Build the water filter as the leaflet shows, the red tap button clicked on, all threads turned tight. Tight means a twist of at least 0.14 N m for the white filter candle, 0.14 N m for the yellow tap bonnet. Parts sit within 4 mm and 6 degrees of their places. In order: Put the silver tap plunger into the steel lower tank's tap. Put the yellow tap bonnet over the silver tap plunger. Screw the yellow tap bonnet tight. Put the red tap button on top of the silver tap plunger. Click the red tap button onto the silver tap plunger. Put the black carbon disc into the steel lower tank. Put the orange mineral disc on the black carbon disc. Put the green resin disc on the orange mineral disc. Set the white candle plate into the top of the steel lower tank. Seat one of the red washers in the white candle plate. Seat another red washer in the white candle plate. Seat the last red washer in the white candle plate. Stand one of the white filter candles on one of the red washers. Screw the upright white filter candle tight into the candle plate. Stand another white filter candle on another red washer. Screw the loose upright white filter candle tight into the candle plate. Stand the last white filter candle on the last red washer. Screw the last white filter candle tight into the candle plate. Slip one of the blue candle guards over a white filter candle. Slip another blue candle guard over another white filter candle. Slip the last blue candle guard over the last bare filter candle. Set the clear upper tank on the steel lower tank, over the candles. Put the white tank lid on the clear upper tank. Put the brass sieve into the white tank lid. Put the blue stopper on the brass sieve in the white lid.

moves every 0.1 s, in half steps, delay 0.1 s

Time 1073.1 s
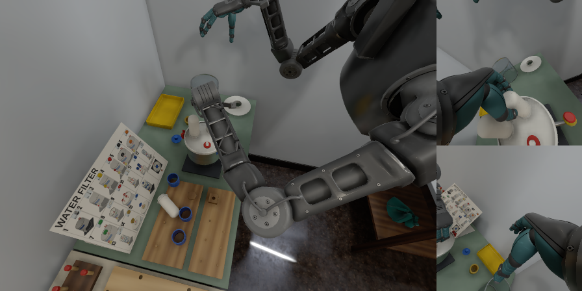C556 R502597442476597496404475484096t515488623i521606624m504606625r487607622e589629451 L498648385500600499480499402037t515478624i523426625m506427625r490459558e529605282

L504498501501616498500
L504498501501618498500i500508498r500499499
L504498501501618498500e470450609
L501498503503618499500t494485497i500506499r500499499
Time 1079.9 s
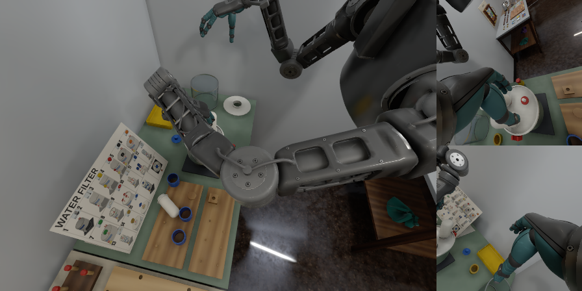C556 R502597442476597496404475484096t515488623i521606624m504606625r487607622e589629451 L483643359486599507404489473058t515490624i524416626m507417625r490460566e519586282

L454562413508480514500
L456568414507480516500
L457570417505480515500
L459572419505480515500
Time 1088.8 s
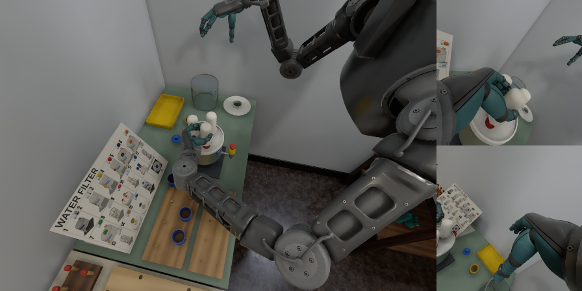C556 R503597442476597496404475484096t515488623i521606624m504606625r487607622e589629451 L492648366563534569574499433038t515480624i523427625m506427625r490457556e546612260

L500512500
L500512500
hold
hold
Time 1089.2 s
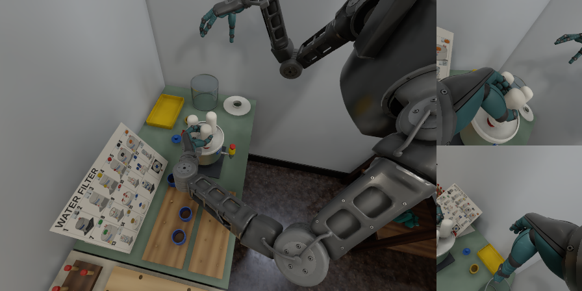C556 R502597442476597496404475484096t515488623i521606624m504606625r487607622e589629451 L492650366563534569574499433038t515480624i523427625m506427625r490457556e547613261

Lt501482496i499508499m500509497
hold
Lt501486498i499506499m500507498
Lt500495500i500502500m500502500
Lt500501500i500499500m500499500
Lt500503500i500497500m500497500
Lt500504500i500495500m500495500
Lt500505500i500494500m500494500r500502504
Lt500503500i500496500r500501505
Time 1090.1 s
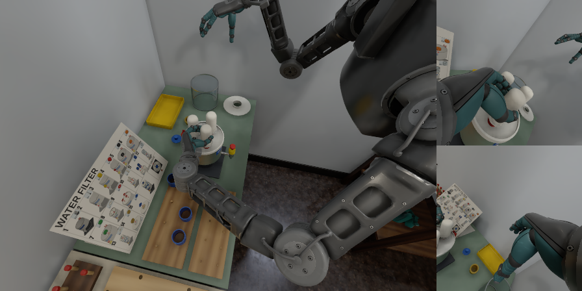C556 R502597442476597496404475484096t515488623i521606624m504606625r487607622e589629451 L492650366563534569574499433047t515484624i523423625m507423625r490457556e547613261

Lr500501506
Lr500501506
hold
Lr500501503
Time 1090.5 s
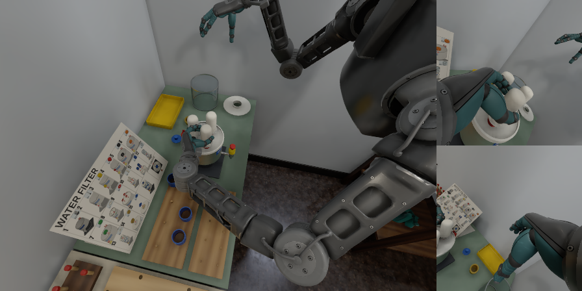C556 R502597442476597496404475484096t515488623i521606624m504606625r487607622e589629451 L492650366563534569574499433052t514487624i523420625m507419625r490459564e547613261

hold
Lr500500501
L500496500
L500474500e494486487
L500454500499498502500t501503500i500497500m500497500e492476477
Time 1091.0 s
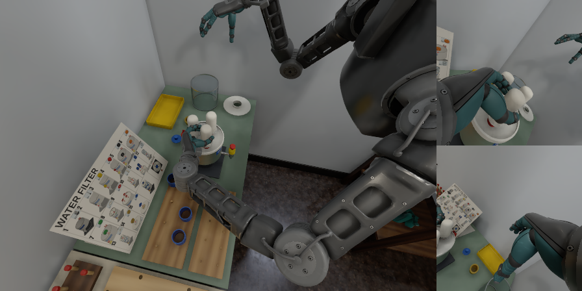C556 R503597442476597496404475484096t515488623i521606624m504606625r487607622e589629451 L493649366563534569574499433052t514487624i523420625m507419625r490460566e546612260

L498456499490492509500
L503474499481486516500
L504482500476480518500t500501500
L504486500473478520500
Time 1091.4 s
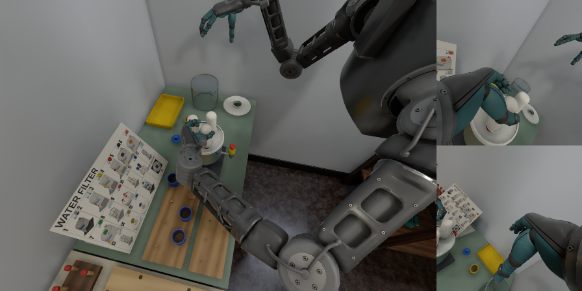C556 R503597442476597496404475484096t515488623i521606624m504606625r487607622e589629451 L492643366554547570580499440058t515489624i523417625m507417625r490460566e545604252

L504486501471478519500
L504486501471480519500e472426472
L504486501474482516500e474436483
L504488501475482514500e486464492
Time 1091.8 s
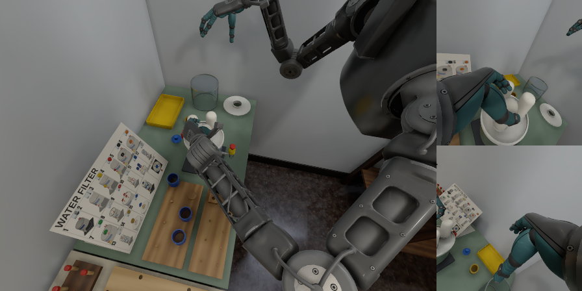C556 R502597442476597496404475484096t515488623i521606624m504606625r487607622e589629451 L493640366536567565588499452058t515490624i523417625m507417625r490460566e541590246

L505490504473480513500
L503492503469478514500
L501488503469478514500
L501488503470478512500
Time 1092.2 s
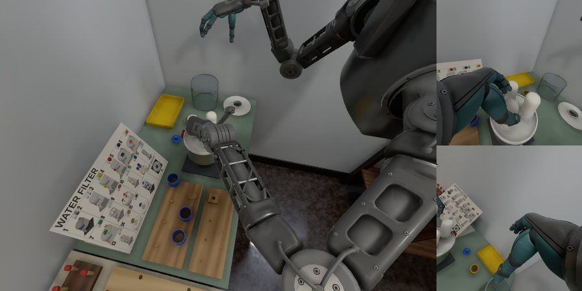C556 R503597442476597496404475484096t515488623i521606624m504606625r487607622e589629451 L493639366521582554594499465058t515490624i523417625m507417625r490460566e540591247

L502488505468478511500
L502490505466478510500
L502488505467478508500
L502490505467478507500
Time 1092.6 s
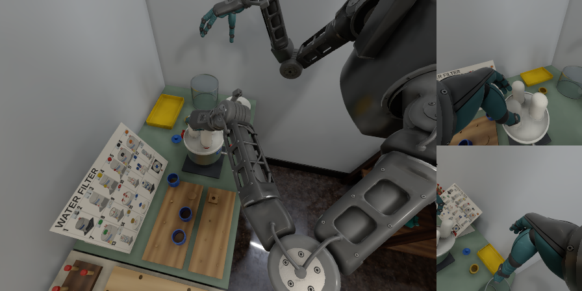C556 R502597442476597496404475484096t515488623i521606624m504606625r487607622e589629451 L493637366508593536598499481058t515490624i523417625m507416625r490460566e535593255

L504490506466478504500
L504490506464480503500e459496566
L502492505467480502500e461492566
L502496505470482501500e465486562
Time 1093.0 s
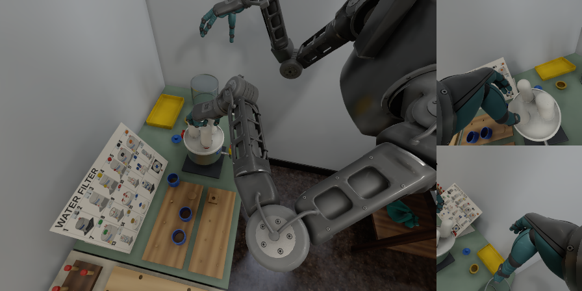C556 R502597442476597496404475484096t515488623i521606624m504606625r487607622e589629451 L493635367501599514600499496058t515490624i523417625m507416625r490460566e527593267

L503500503477486499500
L503502503483490500500
L502504501489494500500
hold
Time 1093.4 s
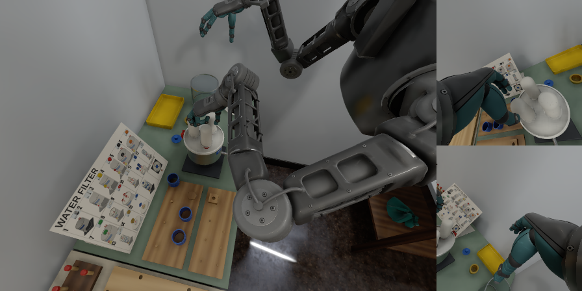C556 R502597442476597496404475484096t515488623i521606624m504606625r487607622e589629451 L494636367500600501600499504058t515490624i523417625m507416625r490460566e523592276

hold
hold
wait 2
L498502499
hold
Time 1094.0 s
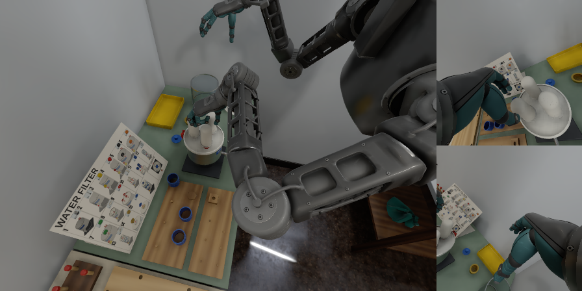C556 R502597442476597496404475484096t515488623i521606624m504606625r487607622e589629451 L494636367500600500600500504058t515490624i523417625m507416625r490460566e523592276

hold
L502502501
L504508501e497496503
L505518504
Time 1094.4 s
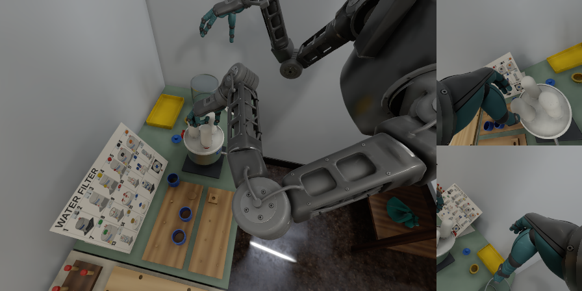C556 R502597442476597496404475484096t515488623i521606624m504606625r487607622e589629451 L494637367501600500600499504058t515490624i523417625m507416625r490460566e523592276

L503534503
L502544501
L502538501
L500522500
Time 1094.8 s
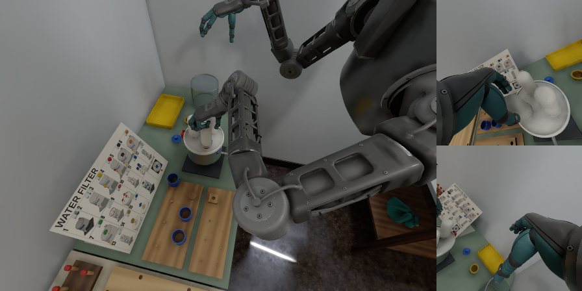C556 R503597442476597496404475484096t515488623i521606624m504606625r487607622e589629451 L494644367501600500600499504058t515490624i523417625m507416625r490460566e524594276

L499508502500500500500
hold
hold
Lt500494500i500506500m499506500
Lt500488500i500512500m499512500
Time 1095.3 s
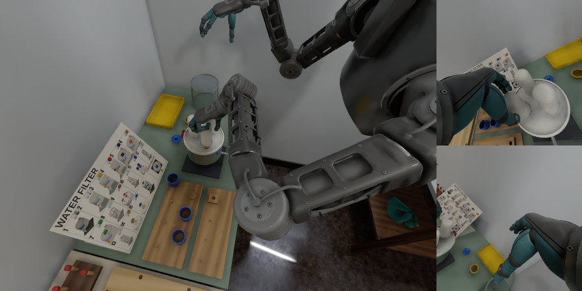C556 R502597442476597496404475484096t515488623i521606624m504606625r487607622e589629451 L494645367501600500600499504058t515490624i523417625m507416625r490460566e525595276

Lt500488500i500512500m500512500
Lt500497500i501500500m500503500
Lt500499499i500500499r500500499
Lt500493498i500503499m500502498r500500497
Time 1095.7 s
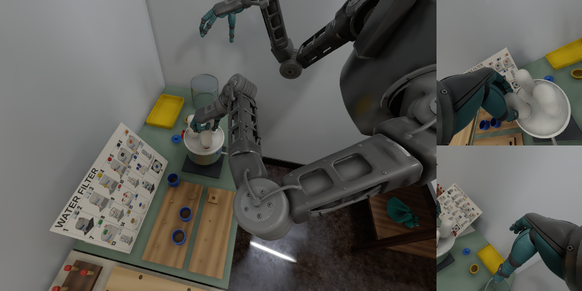C556 R502597442476597496404475484096t515488623i521606624m504606625r487607622e589629451 L494645367501600500600499504041t515481624i524425625m506425625r490460566e525595276

Lt501488498i499506499m500505498
Lt501490498r500500497
Lt501488498i499508499m500508499r500500497
hold
Lr500500497
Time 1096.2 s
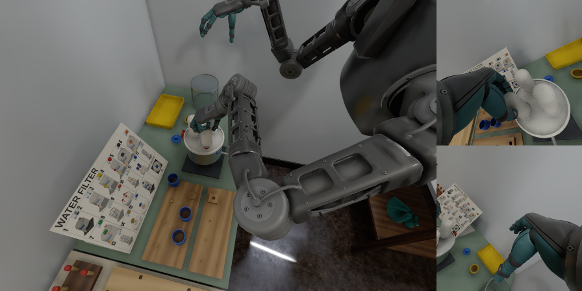C556 R502597442476597496404475484096t515488623i521606624m504606625r487607622e589629451 L494645367501600500600499504038t515479624i523426625m506426625r490460562e525595276

hold
L500500500500506500500i500506499m500506498r500499497
L500500500500518500500t500489498
L500500500500552500500r500499498
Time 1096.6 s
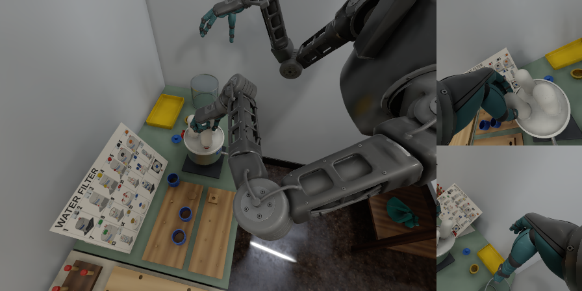C556 R502597442476597496404475484096t515488623i521606624m504606625r487607622e589629451 L494645367501600500600499503037t515479624i524427625m506427625r490459559e525595276

L500500500500588500500r500499498e511460429
L499500497500608500500t501490498i499505499r500499499
L501500498501612498500e508442436
L500500500501600498500
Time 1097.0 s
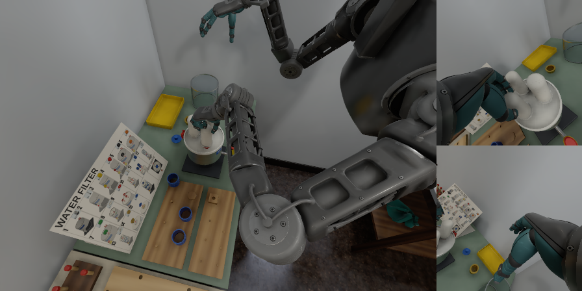C556 R502597442476597496404475484096t515488623i521606624m504606625r487607622e589629451 L494645367501600499587499452038t516479624i524427625m506427625r490458556e526588265

L500500500503586499500e495452479
L500500500503578499500
L498500499500576500500m500505499r500499499
L498500499500574500500
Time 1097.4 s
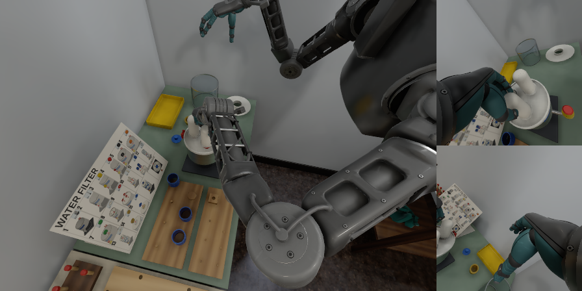C556 R502597442476597496404475484096t515488623i521606624m504606625r487607622e589629451 L494645367501600500535499406038t516480624i524427625m506427625r490458556e525577260

L500500500500574500500
L500500500500578500500
L499500502501584498500
L500500500501592498500t498490498
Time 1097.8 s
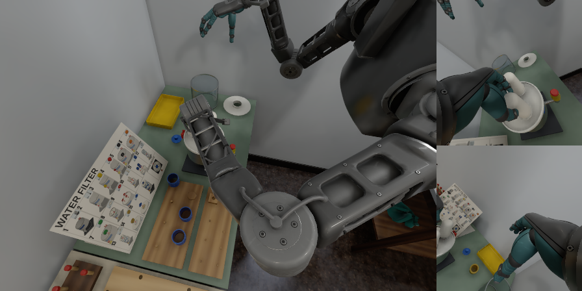C556 R502597442476597496404475484096t515488623i521606624m504606625r487607622e589629451 L494645367500600499489499401038t516480624i524427625m506427625r490457555e523578263

L502500501502602501500
L501500503502610501500
L501500503500614500500
L501498503500594500500
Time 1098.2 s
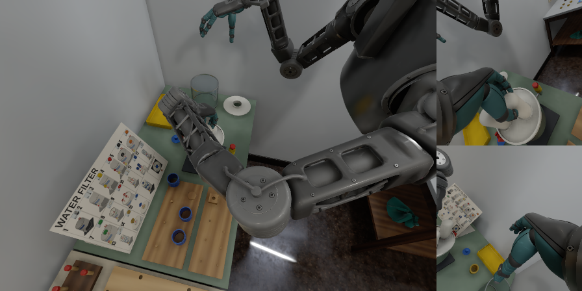C556 R502597442476597496404475484096t515488623i521606624m504606625r487607622e589629451 L494645367501600501421501439038t515480624i524427625m506427625r490457555e518582284

L501498503500552500500
L500500500498514499500t500494499i500503499m500503499
L499502497497494501500t500499500i500501500m500501500
L500502500497470501500t501502500i500498500m500498500e502496473
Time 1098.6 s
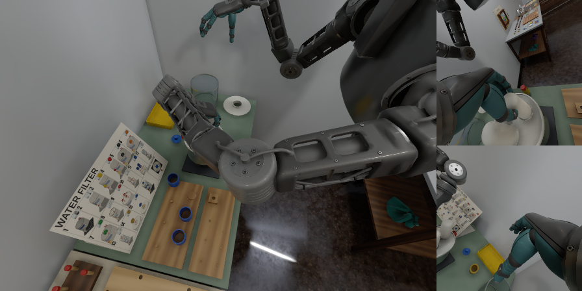C556 R503597442476597496404475484096t515488623i521606624m504606625r487607622e589629451 L494645367501600501406501466038t515480624i524427625m506426625r490457555e517582290

L499502497497434501500t501504500i500496500m500496500
L499502497498404499500t501505500i500495500m500496500
L499502497500390500500t500503500m500497500e527498399
L500500500502392501500m500498500r500500501
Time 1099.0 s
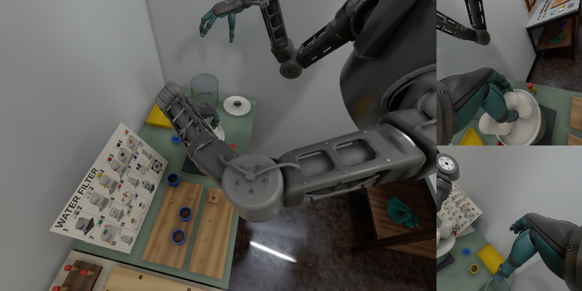C556 R502597442476597496404475484096t515488623i521606624m504606625r487607622e589629451 L494646367501600499434500425047t516484624i524422625m506422625r490457555e520582274

L500498500502402501500t500501500r500502505
L502500501502412501500i500499500r500501505
L502500501500418500500t499501500r500501505
L502500501500420500500r500501505e521512468
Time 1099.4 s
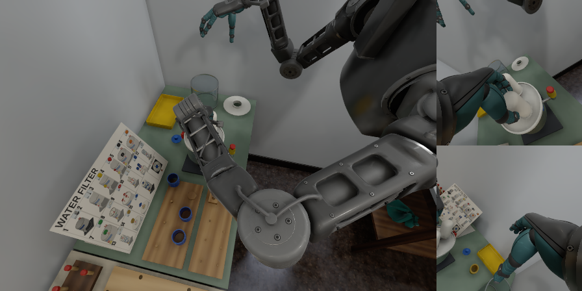C556 R502597442476597496404475484096t515488623i521606624m504606625r487607622e589629451 L494646367500600500495500400050t516485624i524421625m506421625r490458560e524579262

L501500498500420500500r500501505e530550478
L503502499500414500500r500501504e539582489
L498500499500406500500e540596507
L497500501500398500500
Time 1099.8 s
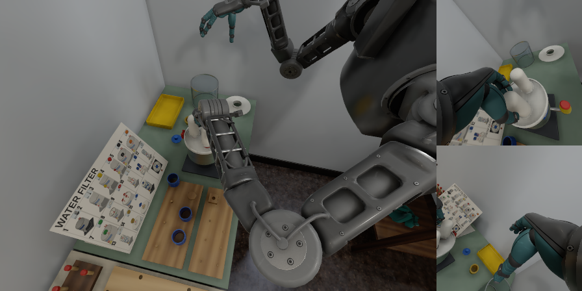C556 R503597442476597496404475484096t515488623i521606624m504606625r487607622e589629451 L495646367501600500551499414050t515486624i524421625m506421625r490459566e531593260

L498500499499392502500t500498500i500502500m500503500
L498500499499390502500t500495500i500505500m500505500
L499500502499390502500m500505500
L501500503497408501500t500496500i500505500m500505500
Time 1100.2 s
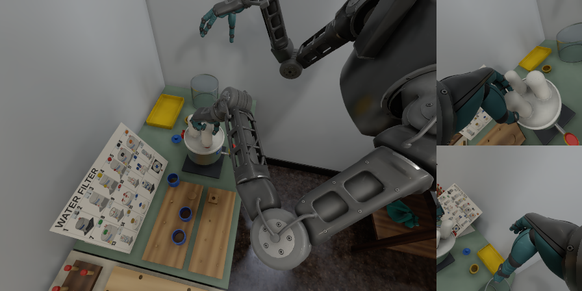C556 R502597442476597496404475484096t515488623i521606624m504606625r487607622e589629451 L494646367501600501596499473044t515483624i524424625m506424625r490460566e533605272

L502500501497436501500t500496500i500504500m500504500
L501502498498470499500t501498500i499500500m500501499
L500502500498498499500t501494500i499502500m500502499r500500498
L500500500498540499500t502489498i499504499m500504498r500500497
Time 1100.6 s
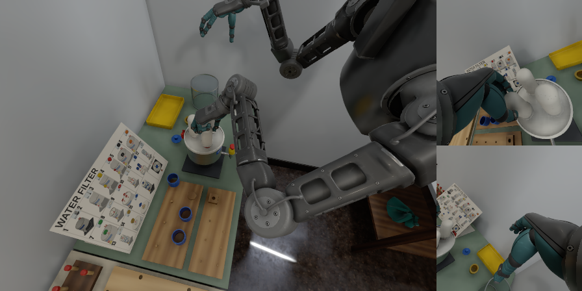C556 R502597442476597496404475484096t515488623i521606624m504606625r487607622e589629451 L494645367501600501599499510040t514482624i524426625m506427625r490460566e533609279

L498500499498582499500e498462428
L499500497500608500500t501489498i500507499m500506499r500500497
L498500499500616500500t499489498r500500497
L500500500502610501500e498442439
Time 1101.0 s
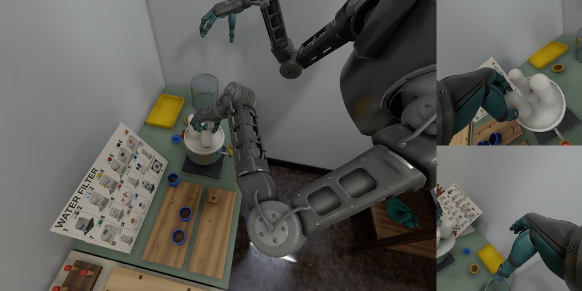C556 R503597442476597496404475484096t515488623i521606624m504606625r487607622e589629451 L494646367501600499593499464038t516480624i524426625m506428625r490460563e533603268

L500500500503600499500r500500497e488438459
L501500498501592498500
L500500500501588498500
L500500500503586499500r500499498
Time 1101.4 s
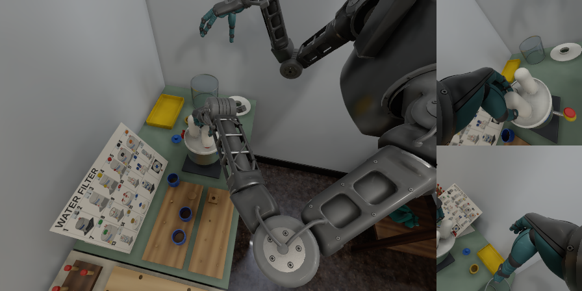C556 R502597442476597496404475484096t515488623i521606624m504606625r487607622e589629451 L494646367501600499546499411038t515480624i524426625m506428625r490459559e531592259

L500500500503586499500
L500500500501588498500
L500498500501592498500r500499499
L500498500500600500500
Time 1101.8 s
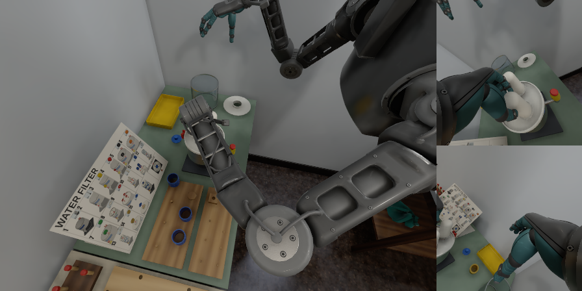C556 R502597442476597496404475484096t515488623i521606624m504606625r487607622e589629451 L494646367501600500479500402037t515480624i524426625m506428625r490458557e526590267

L500500500500610500500
L502500501502616501500
L502498501502614501500e466476603
L500498500500580500500
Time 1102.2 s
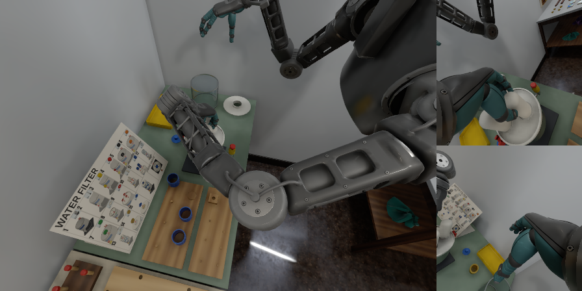C556 R502597442476597496404475484096t515488623i521606624m504606625r487607622e589629451 L494646367501600500423501437038t514480624i524427625m506428625r490458556e521590281

L500498500498536499500
hold
hold
L500500500500494500500t500491499i499505499m500504499r500499499
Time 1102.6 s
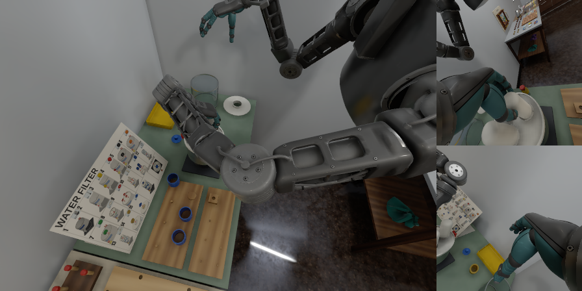C556 R502597442476597496404475484096t515488623i521606624m504606625r487607622e589629451 L494646367501600500405501468038t514480624i524427625m506428625r490458556e518587291

L500500500500482500500t500496500i500502500m500502500e501496481
L498500499500448500500t500501500i500499500m500499500r500501500
L498500499499412502500t501502500i500497500m500497500r500501501
L499502497500392500500t501504500i500495500m500495500
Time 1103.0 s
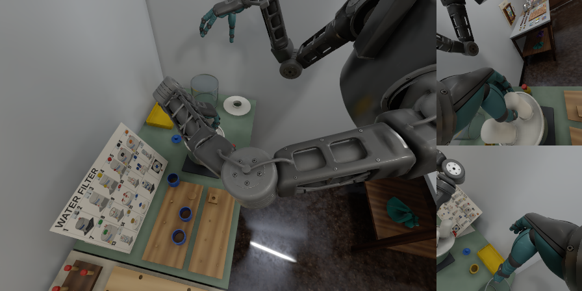C556 R502597442476597496404475484096t515488623i521606624m504606625r487607622e589629451 L494646367501600500416501446040t514481624i525426626m506427626r490458556e520588282

L501500498500390500500t501506500i500495500m500493500r500501504e532500401
L501500498500396500500t501504500m500495500r500501505
L500500500500404500500i499498500r500501505
L500502500502408501500r500501505
